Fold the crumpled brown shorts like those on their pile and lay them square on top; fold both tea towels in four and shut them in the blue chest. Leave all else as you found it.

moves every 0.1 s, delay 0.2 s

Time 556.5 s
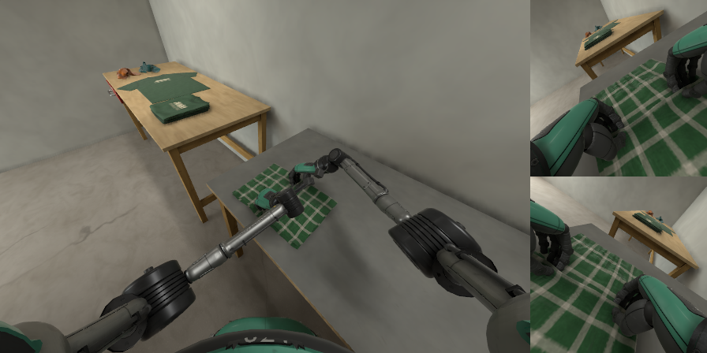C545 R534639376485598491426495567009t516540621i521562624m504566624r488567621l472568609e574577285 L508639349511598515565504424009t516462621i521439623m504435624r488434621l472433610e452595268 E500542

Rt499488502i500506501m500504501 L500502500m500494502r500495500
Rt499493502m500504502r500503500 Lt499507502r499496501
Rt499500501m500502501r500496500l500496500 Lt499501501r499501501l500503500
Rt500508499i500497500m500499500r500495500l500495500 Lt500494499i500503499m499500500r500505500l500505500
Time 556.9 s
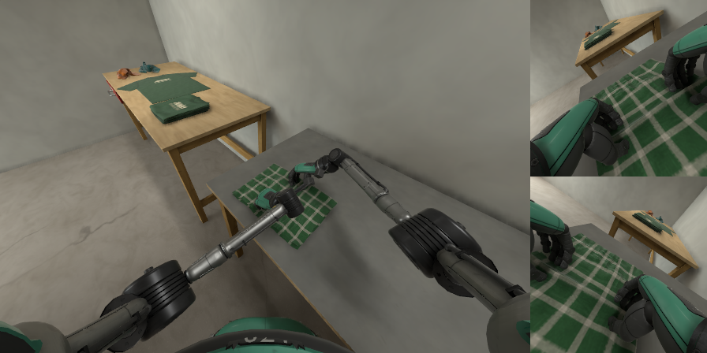C545 R534639376485598491426495567029t516526624i521570625m504570625r488571621l472573609e574577286 L508639349511598515565504424029t516474624i521430625m504430625r488429621l472427610e452595268 E500542

Rt501515496i500493499m500496499r500495500 Lt500488497i500506499m500502499r500506500
Rt501516495i500492498m500495499r500497500l500498500 Lt501487497i500507499m500503499
Rt502519493i500489497m500493498r500497500l500498500 Lt502482494i500509498m500505499
Rt501512496m500494499l500497500 Lt502480492i500511497m500507499r500503500l500502500
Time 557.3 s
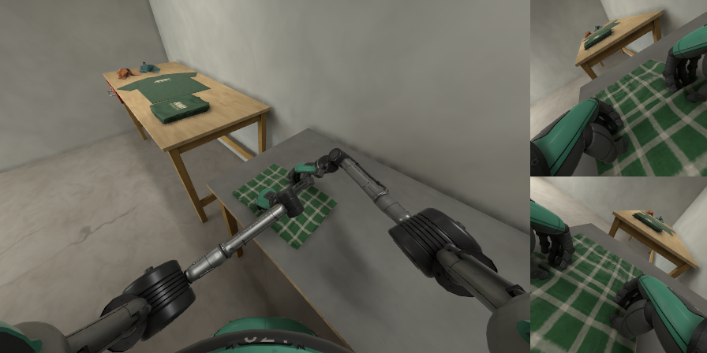C545 R534639376485598491426495567012t516539621i521564624m504567624r488566621l472568610e574577285 L508639349511598515565504424016t516464622i521435624m504432624r487433622l472432610e452595268 E500542

Rt500505499i500496499r500498500 Lt501487495i500508498m500505499r500503500l500503500
Rt500499501i500498500m500499501r500497500l500497500 Lt500497500i500504500m500502500r500504500l500503500
Rt499496502i500500501r500496500l500497500 Lt499502502i500503500r500504500l501503500
Rt499494503 Lt499504502i500502500m500500501r500504500l501503500
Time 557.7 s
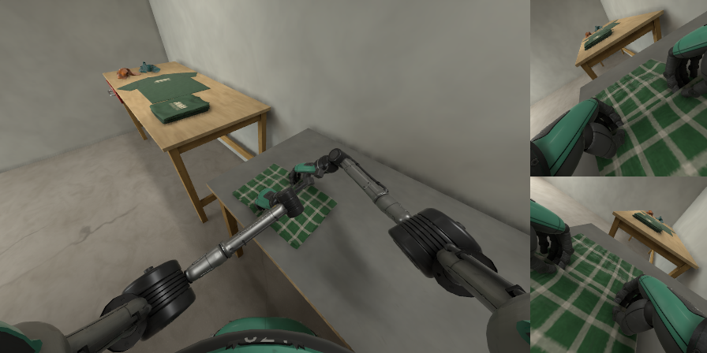C545 R534639376485598491426495567002t517545619i521561623m504562624r488564621l472565610e574577285 L508639349510598515565505424002t517454619i521438624m504437623r487435621l472435610e452595268 E500542

Rt499494503i500501501m500501501r500496500l501498500 Lt499505502i500501500r500504500l500503500
Rt499495502 Lt499506502
Rt499490502i500502501m500502501r499500500l500501500 Lt499505502i500499501r500503500
Rt500489502i500504501m500506502r500507500l500507500 Lt500505502i500498501m500499501l500501500
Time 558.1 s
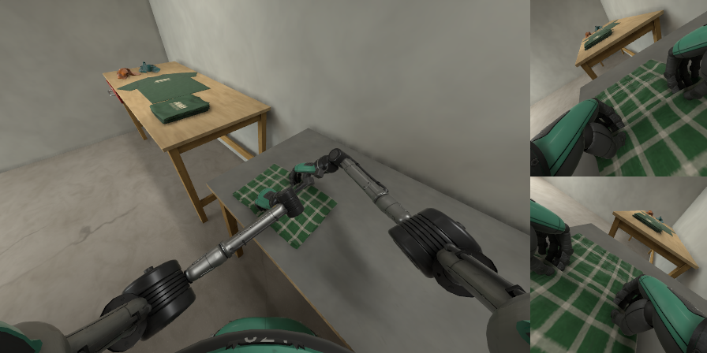C545 R534639376485598491426495567009t515538623i521562625m504562624r488561621l473562610e574577285 L508639349510598515565504424006t516460622i521439624m504438624r488439622l472438610e452595268 E500542

Rt500491501r500508500
Rt500493501m500507502r500508500 Lr500502500l500501500
Rt499494501r500502500 Lr500503500l500501500
Rt499495501m499506502r500499500
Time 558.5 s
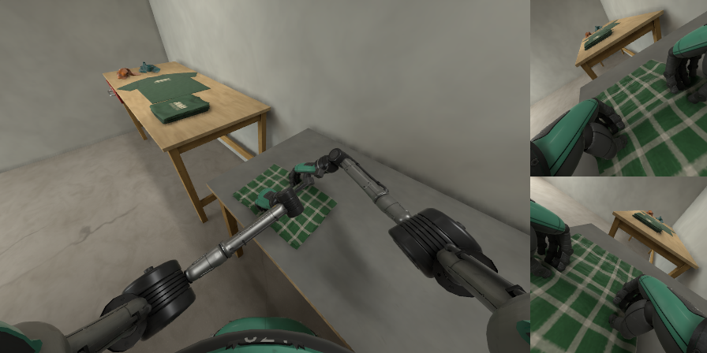C545 R534639376485598491426495567021t516530624i521566626m504565625r488568621l473569610e574577285 L508639349510598515565504424011t515464624i521438625m504438624r488440622l472439610e452595268 E500542

Rt499495501 Lt500501500
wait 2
Rt500504500i500494500m500496500r500496500l500494500 Lt500497499i500502499m500500501
Rt500505500m500495500 Lt501491498i500505499m500502500
Rt500505500m500495500r500496500 Lt501484495i500508498m500504499
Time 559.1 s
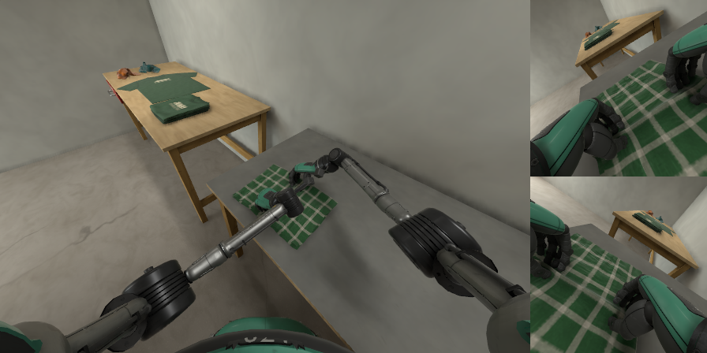C545 R534639376485598491426495567024t515527625i521565626m504567625r488567621l472568610e574577286 L508639349511598515565504424011t515464624i521438625m504438625r488441622l472440610e452595268 E500542

Rt500501500m500499500r500495500l500497500 Lt501485494i500508497
Rt501513496i500492498m500497499r500492500l500495500 Lt501490496i500506498m500503499r500502500l500502500
Rt502524491i499486495m501494498l500495500 Lt500495498i500504499m500501500
Rt504533484i499482492m501491496 Lt501490496i499507498m500502499
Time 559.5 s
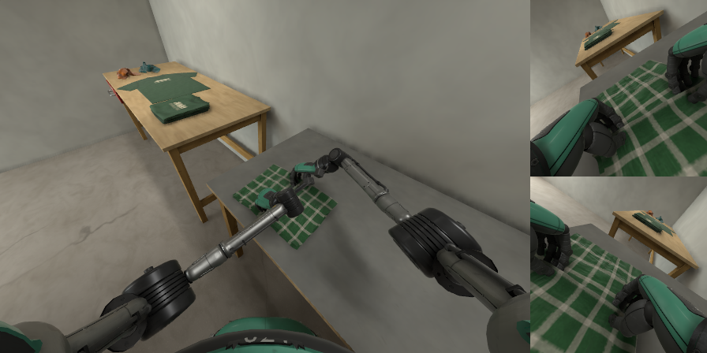C545 R534639376485598491426495567013t516533624i521559625m504563625r488560622l472561610e574577286 L508639349511598515565504424002t516458622i521441624m504441624r488442622l472440610e452595268 E500542

Rt503527487i499484493r500497500l500498500 Lt501485494i499510497m500503499r500503499
Rt504529485i499482492m500494498r500495498l500498500 Lt503477489i499515495m500506498r500504499
Rt504530484i499481492 Lt504471484i499518493m501507497r501504498
Rt505530484i501480492m500493498l500498500 Lt504470483i499519492m501508497l500501500
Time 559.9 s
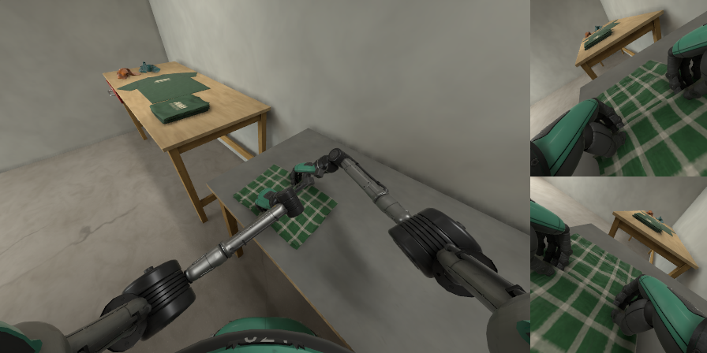C545 R534639376485598491426495567002t515540622i519556625m505558623r487557622l472557610e574577285 L508639349511598515565504424001t516457622i521441625m504442624r487443621l472442610e452595268 E500542

Rt505530483l500498500 Lr500503499
Rt505531483i503479491m500492497r501497499l500498500 Lt504470483i499520492m500508497r500501500l500502500
Rt504532483i499478490m500492497l500498500
Lt504470483m500509497r500501500
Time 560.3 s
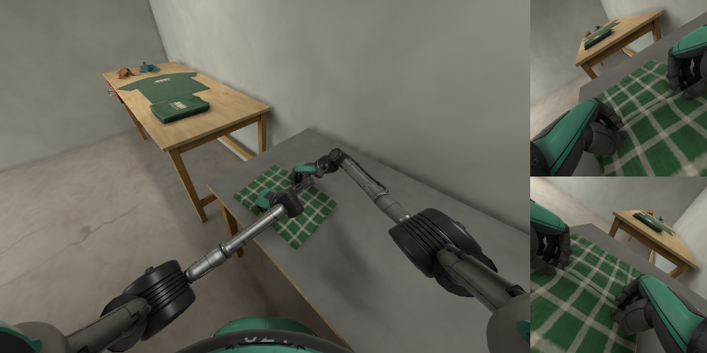C545 R534639376485598491426495567001t517540622i520556625m504557624r487555620l472555610e574577285 L508639349511598515565504424000t516456622i520441625m505442624r488447620l472443610e452595268 E500542

Rm501492497 Li501521491m500509496
Rt503533482i499477490m501491497l500499500 Lt505470483
Rt503533482 Lr500501500l500501500
Lm501509496
Ri499477489m500491496l501499500 Lr500501500
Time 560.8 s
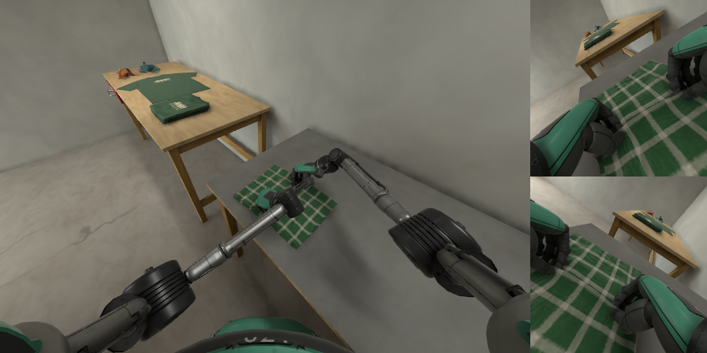C545 R534639376484598491426495567001t517540623i520556626m505556624r488554620l472553610e574577285 L508639349511598515565504424000t515456622i516441625m504443624r488448620l472445610e452595268 E500542

Rt504534481 Lr500501500
hold
Lr500502500
R500501500 L499502500
R500499500 L499499500
R500496500 L499497500r500502499
R500494501 L499495500
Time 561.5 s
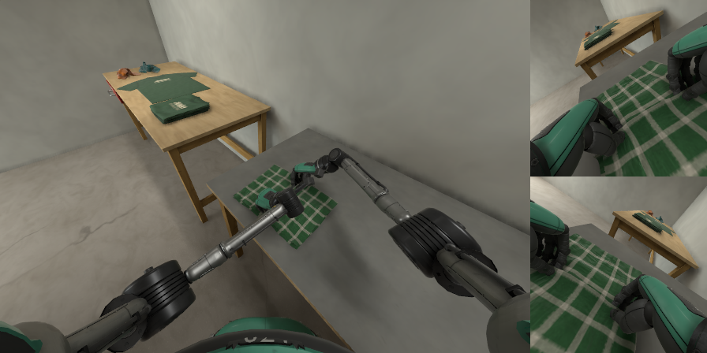C545 R534639376485598490426495567001t518540623i522556626m504556624r488554620l473552610e574577285 L508639349511598515565504424000t515456622i516441625m504443624r488449620l472445610e452595268 E500542

R500490501 L499491500
R499485500 L500485500
R500480500 L500480500
R500478500 L500478500
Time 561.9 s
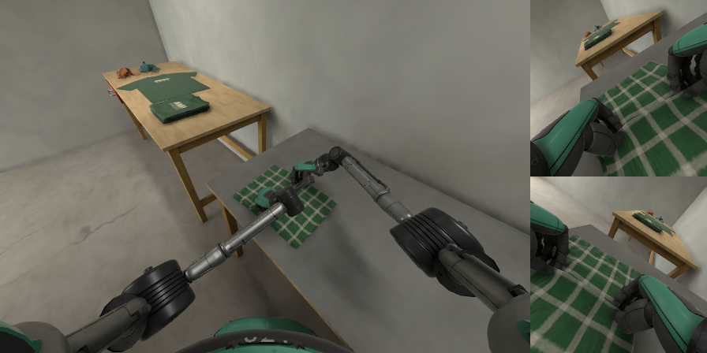C545 R534636376485598490426495567001t518540623i522556626m504556624r488554620l473552610e576576285 L508636349511598515565504424000t515456622i516441625m504443624r488451620l472445610e452595268 E500542

R501478500 L500478500
R500478500 L500479500
R500482500 L500483500
R500490500 L500490500
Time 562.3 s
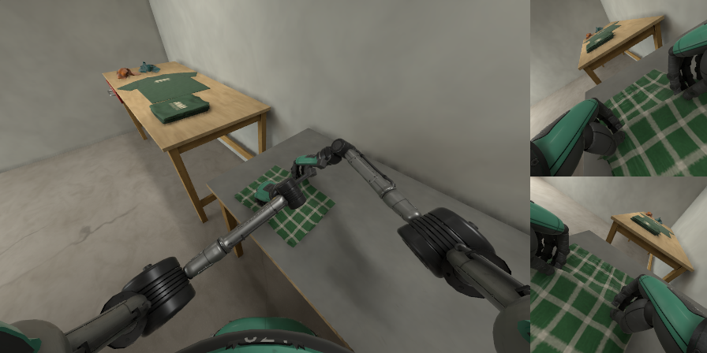C545 R534628376485598490426495567001t518540623i522556626m504556624r488554620l473552610e579575285 L508627349511598515565504424000t515456622i516441625m504443624r488451620l472445610e452594270 E500542

hold
hold
hold
hold
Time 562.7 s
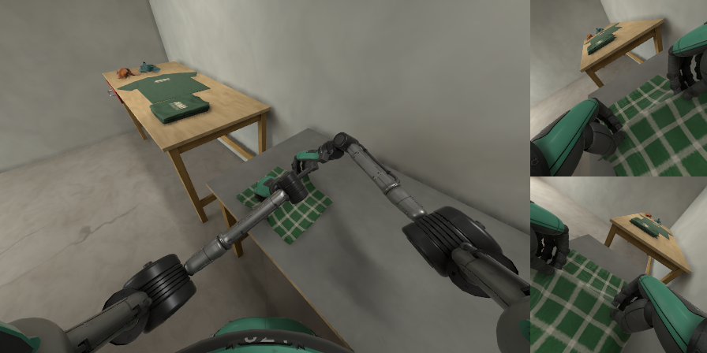C545 R534624376485598490426495567001t518540623i522556626m504556624r488554620l473552610e580575285 L508624349511598514565504424000t515456622i516441625m504443624r488451620l472445610e452594270 E500542

hold
R499499500
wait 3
R500494499 L500494500500499501500e499497504
R500486499 L500486499
R501477499501500501500 L500477499501499501500
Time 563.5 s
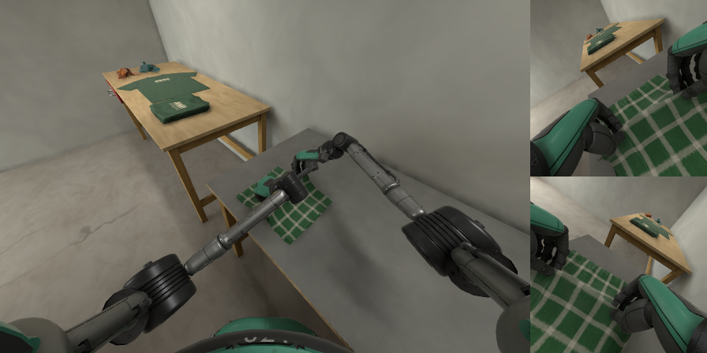C545 R533623376485598490426495567001t518540623i522556626m504556624r488554620l473552610e580575285 L508624349510598515566504425000t515456622i516441625m504443624r488451620l472445610e452594271 E500542

R501472499 L500472499
R501469498 L500469499501500501500e499492510
R501468498501500501500 L500468498502500501500e494488516
R502469496501501502500 L499469498502502502500e493488515
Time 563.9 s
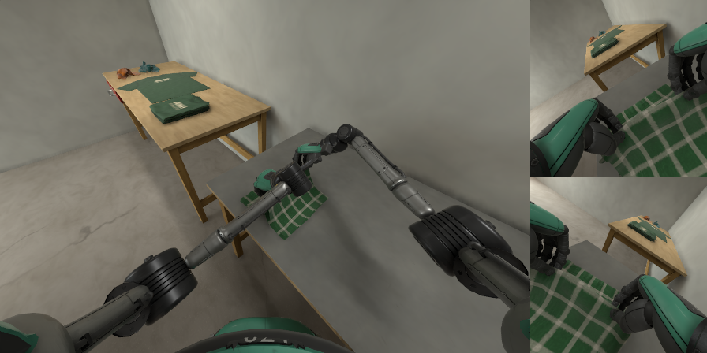C545 R533613375484598491426494567001t518540623i522556626m504556624r488554620l473552610e583573285 L508613349509598516566506425000t515456622i516441625m504443624r488451620l472445610e452591274 E500542

R504469494501503502500 L499469497502503502500e496491512
R504469492502504502500i497477489 L500470496502504502500
R505470490502504502500 L500470496502504502500
R504470490502504502500 L499470496502505502500
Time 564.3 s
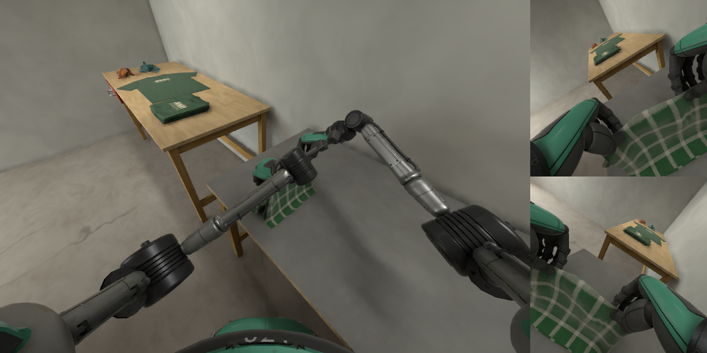C545 R535600373481598494428490569001t518540623i522556626m504556624r488554620l473552610e588571283 L507600347507598519563510423000t515456622i516441625m504443624r488451620l472445610e450587279 E500542

R501470491502505502500 L497470496502505502500
R497472494502508502500e512496494 L493472498502507502500
R493474496503510502500e509496495 L489474502503510502500
R489477499503511502500e504497498 L483477508503511501500
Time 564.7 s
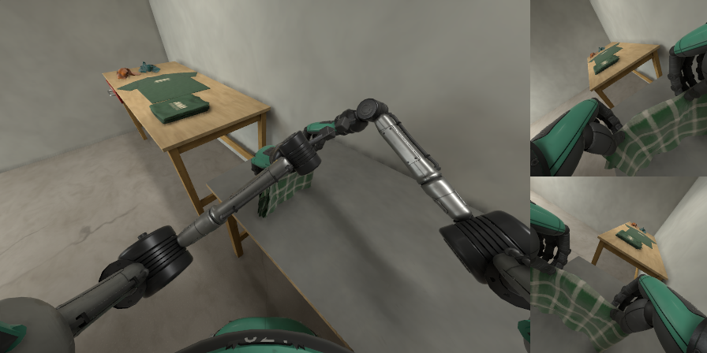C545 R535589370478598499434486574001t518540623i522556626m504556624r488554620l473552610e593570280 L506589346506598521556514419000t515456622i516441625m504443624r488451619l472445610e449585282 E500542

R487480501502511502500 L480481511503511501500
R485484502502510502500 L477484514503510501500
R485485502502510502500 L477485515503509501500
R486485502502510502500 L477484516502509501500
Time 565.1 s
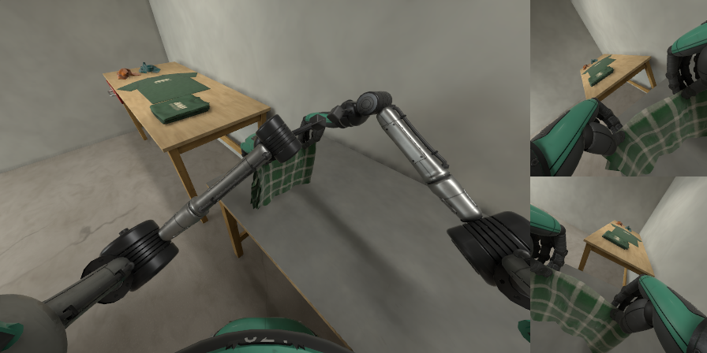C545 R530581370476597506447482583001t517540623i522556626m504556625r488554621l473552610e594570280 L499581350508597524543519412000t515456622i516440625m504443624r488451619l472445610e440583283 E500542

R486485501503510501500 L477484515502509501500
R486484498503511501500 L478483514503510501500t505470483e476493502
R487483496503512502500 L480483512503511501500
R490482493503512502500 L484483510504512501500
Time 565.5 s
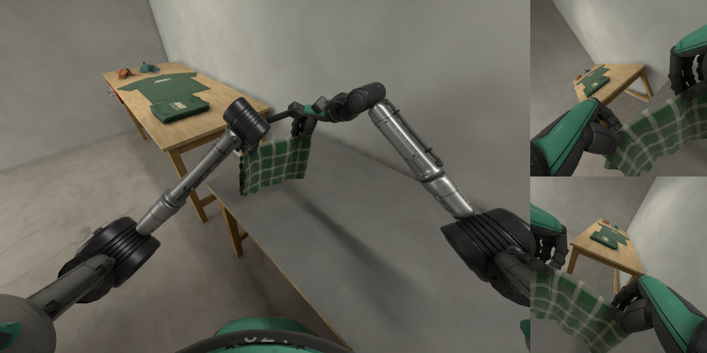C545 R524574371475596513460478589001t517540623i522556626m504556625r488554621l473552610e592570281 L490574357510596526531522408000t515455622i516440625m504443624r488451619l472445610e431581283 E500542

R492482492504512501500 L488482507504512501500
R494483489504513500500 L491484505504512500500
R495484488504513501500 L492484505504513500500
R496485487504512501500 L492484504505513500500
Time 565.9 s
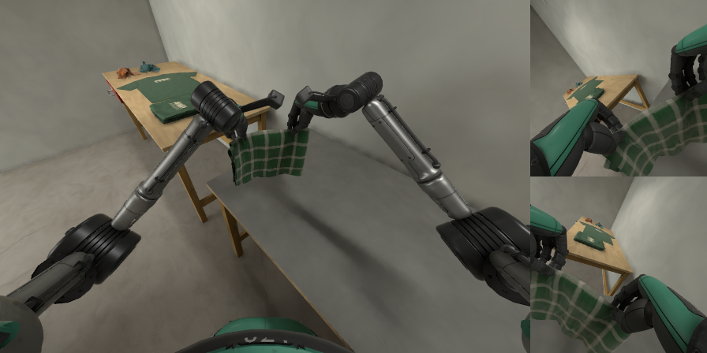C545 R521567368477595522476472593001t517540623i522556626m504556625r488554621l473552610e591570282 L484567360513595529514527405000t515455622i516440625m504443624r488451619l472445610e424579283 E500542

R497486486504512501500 L493484503505512500500
R498488487503510500500 L496488502504510500500
R499491490502507500500 L498491501502507500500
R500495495501504500500 L499495501501504500500
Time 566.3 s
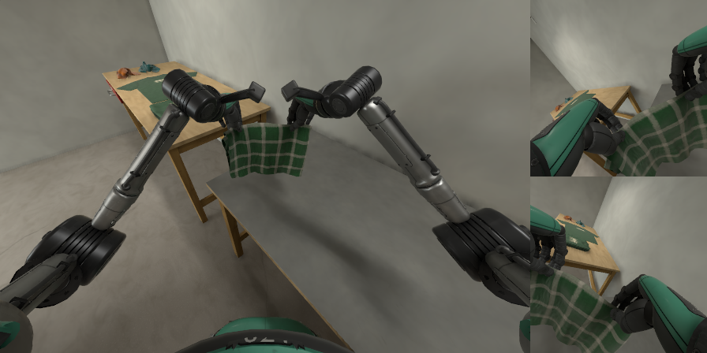C545 R520562363480593531492467594001t517540623i522556626m504556625r488555621l473552610e590571282 L482561362518593532498533406000t516455622i516440625m504443624r488451619l472445610e418577282 E500542

hold
hold
hold
hold
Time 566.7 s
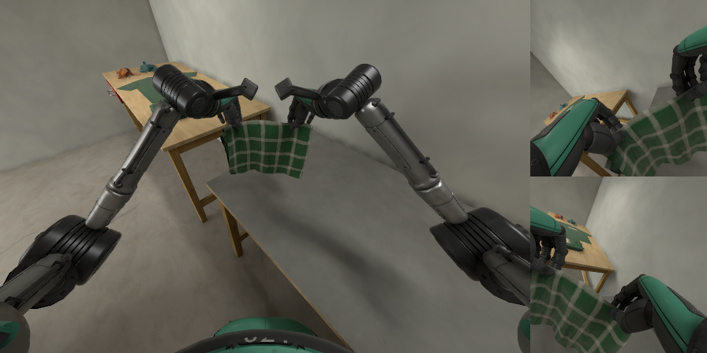C545 R519560362481592533496466594001t517541623i522556626m504556625r488555621l473552610e589571282 L482560362519593533495534406000t516455622i516440625m504443624r488451619l472445610e417577282 E500542

hold
hold
hold
hold
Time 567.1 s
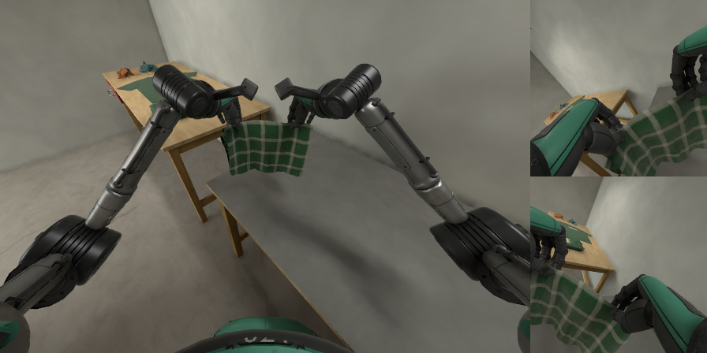C545 R519560362481593533495466594001t517541623i522556626m504556625r488555621l473552610e589571282 L482560362519593533495534406000t516455622i516440625m504443624r488451619l472445610e417577282 E500542

hold
hold
hold
hold
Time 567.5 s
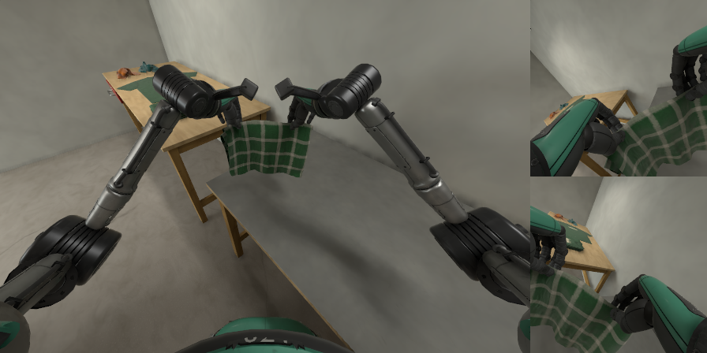C545 R519560362481593533495466594001t517541623i522556626m504556625r488555621l473552610e589571282 L482560362519593533495534406000t516455622i516440625m504443624r488451619l472445610e418577282 E500542

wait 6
B499500499
B497497493
B493491483
B488485470
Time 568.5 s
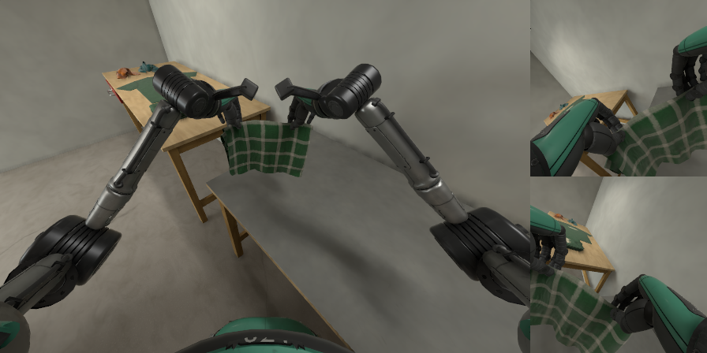C545 R520560362481593533495466594001t517541623i522556626m504556625r488555621l473552610e590571282 L482560362520593532495534406000t516455622i516440625m504443624r488451619l472445610e418577281 E500542

B483480459
R505498497 B479475449
B475471440
B471467432
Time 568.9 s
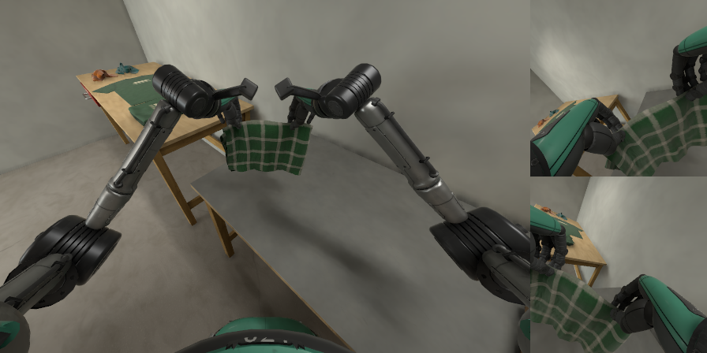C545 R519560362481593532495466594000t517541623i522556626m504556625r488555621l473552610e590571282 L482560362520593532495534406000t516455622i516440625m504443624r488451619l472445610e418577281 E500542

B467465425
B465462421
B464461417
B464460416
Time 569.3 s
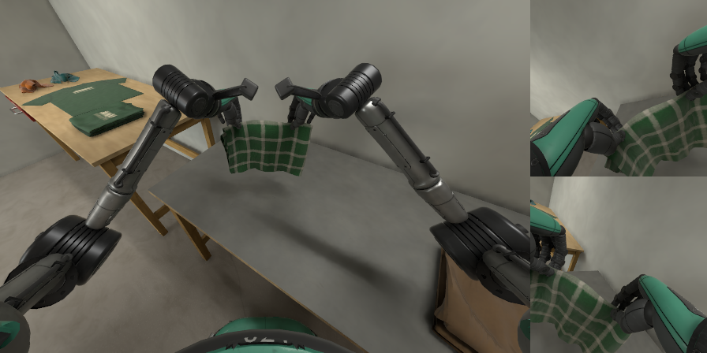C545 R519560362481593532495466594000t517541623i522556626m504556625r488555621l473552610e589571281 L482561362519593532495534406000t516455622i516440625m504443624r488451619l472445610e418577281 E500542

B464461416
B464461418
B466463421
B468465426
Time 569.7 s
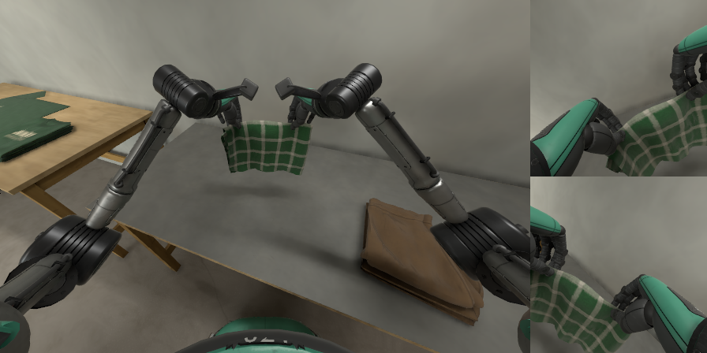C545 R519560362481593533495466594000t516541623i522556626m504556625r488555621l473552610e589571282 L482560362519593532495534406000t516455622i516440625m504443624r488451619l472445610e417577281 E500542

B471468432
B475471441
B479476450
B484481461
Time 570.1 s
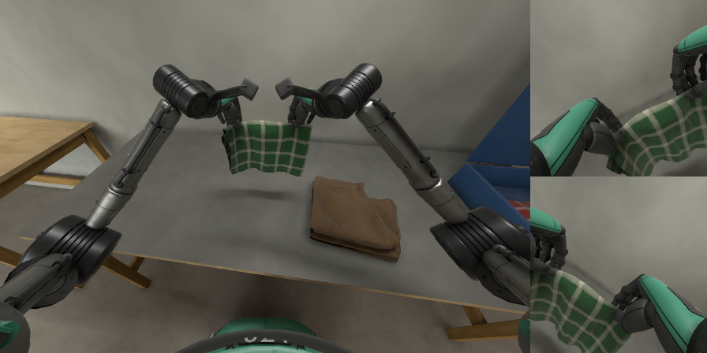C545 R519560362480592533495466594000t516541623i522556626m504556625r488555621l473552610e589571282 L482560362519593533495534406000t516455622i516440625m504443624r488451619l472445610e417577282 E500542

B488486471
B494492483
B498497494
B500497500
